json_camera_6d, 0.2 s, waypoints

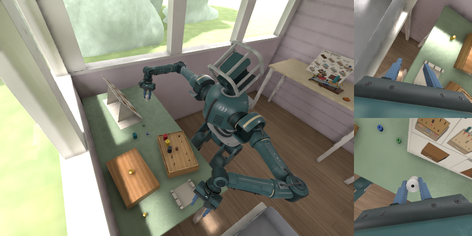R -237 -167 1270, -13 83 54, -95 -27 18, 28. L 100 410 724, -33 84 43, -74 -52 43, 56. Base. Camera 949, 8 -71 -70
{"right": {"position": [-0.237, -0.167, 1.270], "rotation": [-0.292, 0.489, -0.822, -0.947, -0.268, 0.177], "gripper": 0.028}, "left": {"position": [0.100, 0.410, 0.724], "rotation": [-0.579, 0.178, -0.795, -0.744, -0.515, 0.426], "gripper": 0.056}, "base": [0.000, 0.000, 0.000]}

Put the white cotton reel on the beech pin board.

{"right": {"position": [-0.215, -0.133, 1.238], "rotation": [-0.275, 0.493, -0.825, -0.952, -0.256, 0.165], "gripper": 0.000}, "left": {"position": [0.100, 0.410, 0.724], "rotation": [-0.579, 0.178, -0.796, -0.743, -0.516, 0.426], "gripper": 0.056}, "base": [0.000, 0.000, 0.000]}
